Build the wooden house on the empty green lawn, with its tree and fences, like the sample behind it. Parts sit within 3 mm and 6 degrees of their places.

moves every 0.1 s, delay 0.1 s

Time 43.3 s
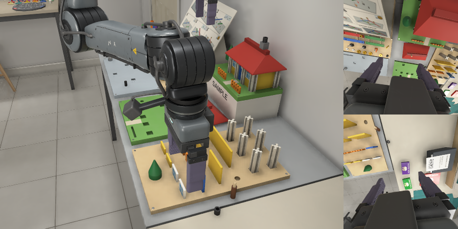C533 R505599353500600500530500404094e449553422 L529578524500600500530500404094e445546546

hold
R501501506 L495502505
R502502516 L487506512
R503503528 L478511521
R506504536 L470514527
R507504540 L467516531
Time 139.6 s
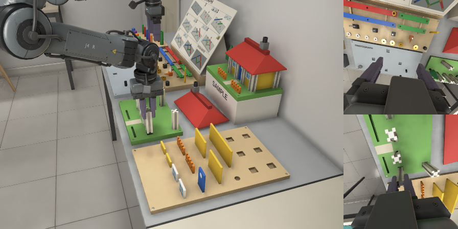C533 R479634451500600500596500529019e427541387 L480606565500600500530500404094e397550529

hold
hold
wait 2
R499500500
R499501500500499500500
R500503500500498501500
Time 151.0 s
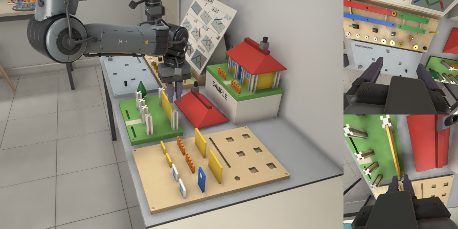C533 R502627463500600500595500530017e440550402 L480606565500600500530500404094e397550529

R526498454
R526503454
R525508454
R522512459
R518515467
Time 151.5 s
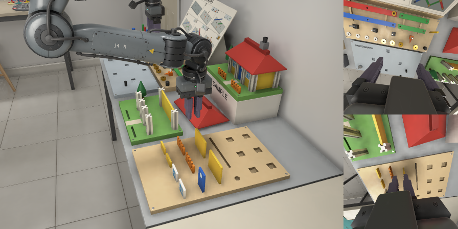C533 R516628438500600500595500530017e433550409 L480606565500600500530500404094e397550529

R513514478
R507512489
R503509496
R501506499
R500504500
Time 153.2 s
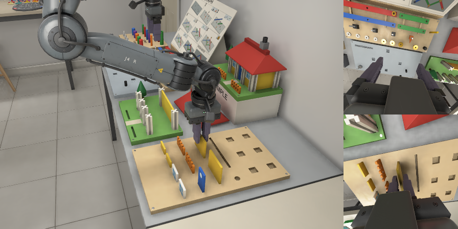C533 R521642430500600500596500529016e440551410 L480606565500600500530500404094e397550529

hold
hold
R500498500
R500492500
R499484501
R495473508500505500500
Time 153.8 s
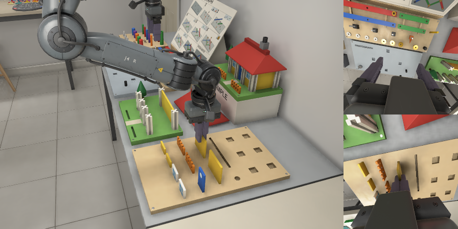C533 R521641430500600500596500529005e440551410 L480606565500600500530500404094e397550529

R489464516500511500500
R483465526500518500500
R479470532500523500500
R476475537500527500500
R474479540500528500500
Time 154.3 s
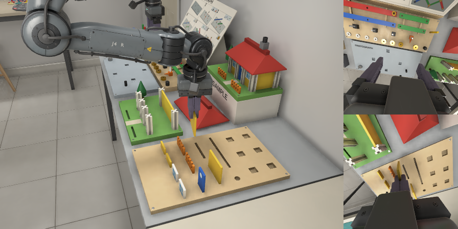C533 R514624440500600500600500504005e431549410 L480606565500600500530500404094e397550529

R473483541500528500500
R473485542501529500500
R473488542501530501500
R472491543501530501500
R472493544500530500500
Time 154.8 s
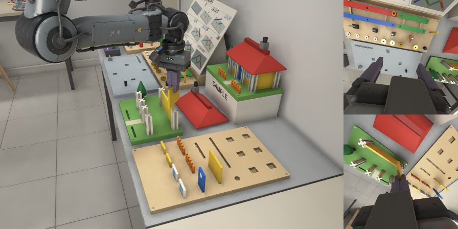C533 R499615463500600500587500451005e438548398 L480606565500600500530500404094e397550529

R471495543500531500500
R472499542500531501500
R473503541501529501500
R477508535501524500500
R483512525500518500500
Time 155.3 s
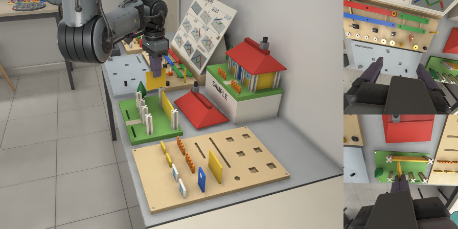C533 R484613486500600500546500411005e455552403 L480606565500600500530500404094e397550529

R490512514500510500500
R496510507501504500500
R498508501
R500505500
R501503500
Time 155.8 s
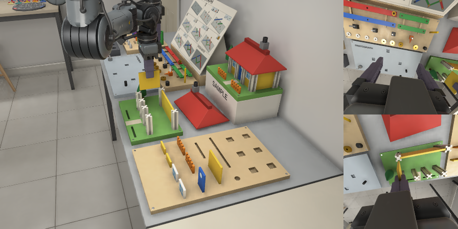C533 R478619493500600500529500404005e453553411 L480606565500600500530500404094e397550529

hold
R500501500
hold
hold
hold
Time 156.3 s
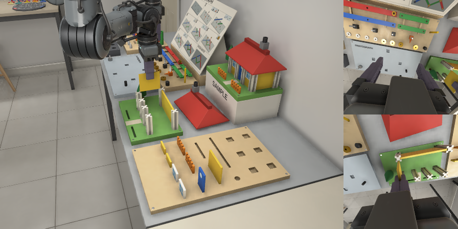C533 R479620493500600500530500405005e452553411 L480606565500600500530500404094e397550529

R500500500500501500504
R500502500
R500505500500501500500
R500508500
R500512500
R500517500
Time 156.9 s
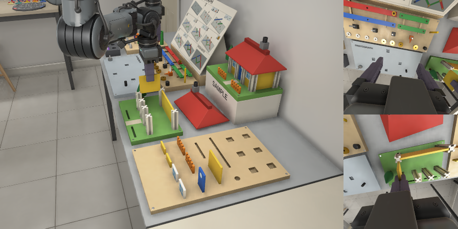C533 R479623493500600500528500404005e450553412 L480606565500600500530500404094e397550529

R500522500
R500525500
R500525500
R500522500
R499515500
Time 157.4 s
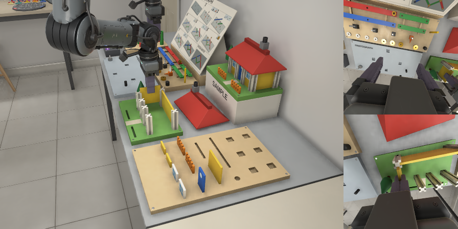C533 R479636493500600500528500404005e443553417 L480606565500600500530500404094e397550529

R500509500
R500504500
hold
hold
hold
R500500500500500500512
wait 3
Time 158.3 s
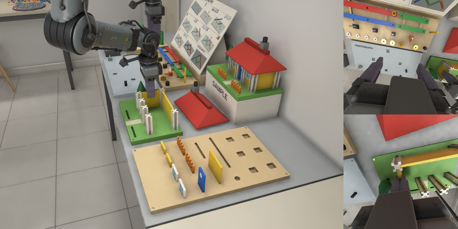C533 R478639493500600500528500404005e441552419 L480606565500600500530500404094e397550529

hold
hold
R500495500
R500488500
R503477497500499500500
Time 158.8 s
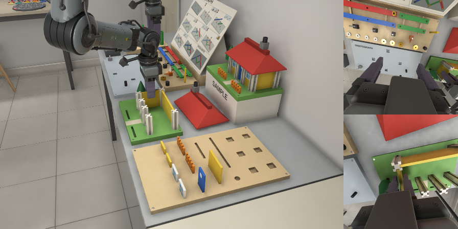C533 R478639493500600500528500404017e442552419 L480606565500600500530500404094e397550529

R505465492499496500500
R510463481499491500500
R518472468500484500500
R523483458500479500500
R524491454500477500500
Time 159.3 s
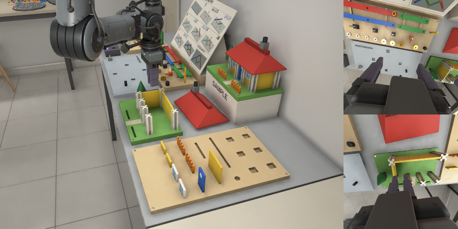C533 R483622485501600500541500409017e448552406 L480606565500600500530500404094e397550529

R526495454500476500500
R526498454500476500500
R526500454499477500500
R526502454499477500500
R527504453500476500500
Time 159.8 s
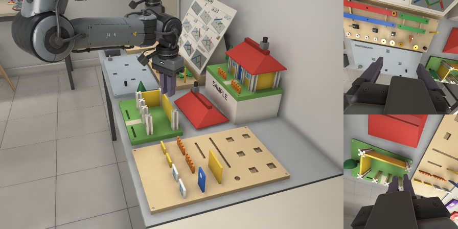C533 R497620460500600500577500436017e433547398 L480606565500600500530500404094e397550529

R526505453500477500500
R526506453499477499500
R527507453499477499500
R526508453499477500500
R525509455500477500500
